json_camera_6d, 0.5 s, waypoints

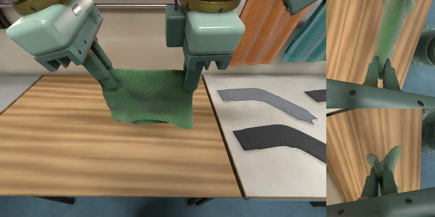R 48 -53 241, 0 53 85, 5 85 -53, 11. L -98 -56 241, 23 52 82, 3 84 -54, 10. Base. Head 0 48. Camera 427, 0 -67 -74
{"right": {"position": [0.048, -0.053, 0.241], "rotation": [0.999, -0.038, 0.024, 0.045, 0.847, -0.529], "gripper": 0.011}, "left": {"position": [-0.098, -0.056, 0.241], "rotation": [0.972, -0.153, -0.178, 0.034, 0.842, -0.539], "gripper": 0.010}, "base": [0.000, 0.000, 0.000], "head": [0.000, 0.836]}

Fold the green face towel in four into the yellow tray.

{"right": {"position": [0.048, -0.059, 0.232], "rotation": [0.999, -0.032, 0.018, 0.036, 0.852, -0.523], "gripper": 0.006}, "left": {"position": [-0.099, -0.063, 0.233], "rotation": [0.974, -0.140, -0.178, 0.024, 0.846, -0.533], "gripper": 0.006}, "base": [0.000, 0.000, 0.000], "head": [0.000, 0.836]}
